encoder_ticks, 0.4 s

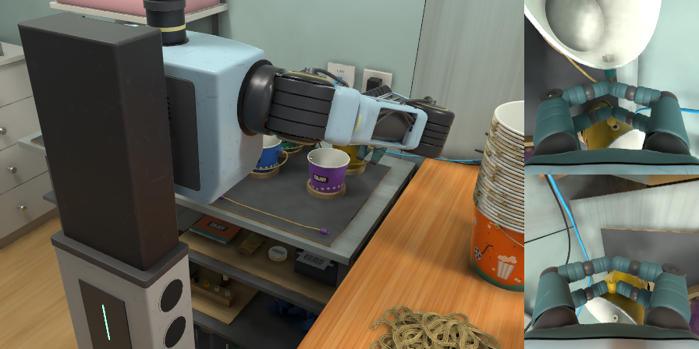R joints 68 36 -84 74 -124 53 50, 656 -188 71, 50 9 -86, -86 9 -50, 0, tips 19 -7 108, 19 7 108, -19 12 109, -19 -12 109. L joints 68 -5 -82 45 -142 66 54, 657 -8 77, 53 8 -84, 85 -10 52, 0, tips 19 3 109, 19 -8 112, -19 -6 110, -19 7 110. Torso joints 646. Base. Camera -574 -552 707, 75 44 -50, 51 -86 1
2823,2452,1096,2889,641,2645,2620,0,19,-7,108,19,7,108,-19,12,109,-19,-12,109,2827,1997,1119,2563,429,2805,2664,0,19,3,109,19,-8,112,-19,-6,110,-19,7,110,646,0,0,2048

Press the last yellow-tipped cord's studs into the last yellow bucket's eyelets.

2823,2452,1096,2889,641,2645,2620,0,19,-6,108,19,6,107,-19,9,107,-19,-10,107,2830,1984,1120,2536,432,2793,2653,0,19,0,107,19,0,106,-19,-2,106,-19,2,107,646,0,0,2048
